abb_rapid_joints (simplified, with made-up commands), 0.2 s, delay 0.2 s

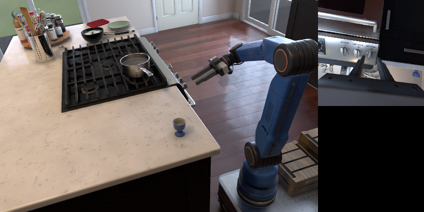R joints 98 -14 130 67 88 63, 476 -429 892, 93 0 -36, 0 100 0, 47. Camera 954 718 1603, -18 -80 -57, -95 29 -10
MoveAbsJ [97.9,-14.2,130.0,67.4,87.6,63.0], v10, fine, tool0;
g_MoveTo 46.8;

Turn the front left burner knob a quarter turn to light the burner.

MoveAbsJ [96.7,-14.0,130.2,67.8,86.5,63.1], v40, fine, tool0;
g_MoveTo 31.8;
